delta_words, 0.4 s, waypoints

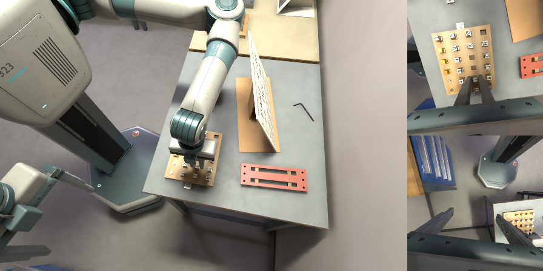R -320 466 47, 0 100 0, 44 0 90, 128. L -59 687 239, 0 100 0, 98 0 -20, 22. Base. Camera 1540, -5 89 45, 100 5 0

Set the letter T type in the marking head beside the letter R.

R right 0 L down 19 near 1 B500500500
